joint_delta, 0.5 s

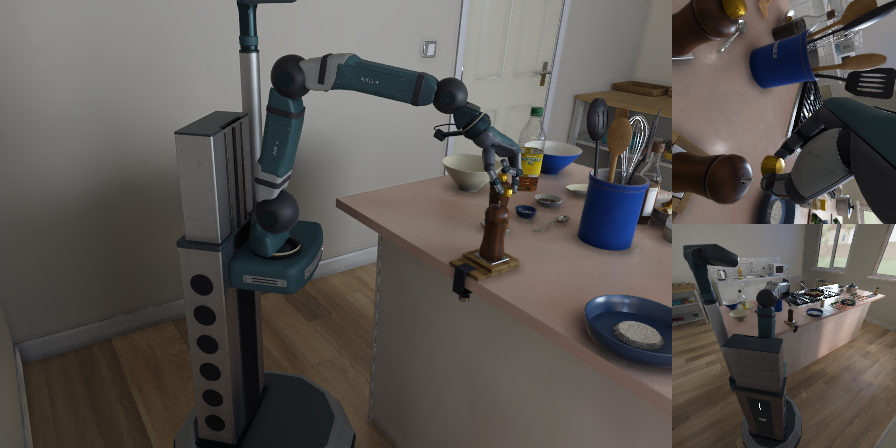R joints 4 2 97 35 -44, 606 -55 183, 25 -44 -87, 88 48 1, 10, tips 15 28 124, 15 61 126, 7 44 63. Torso joints 481. Base. Camera 457 -1208 578, -18 90 -41, 98 20 2

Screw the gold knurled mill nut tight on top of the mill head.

R512476525500497490t501513496i502487496m500500500
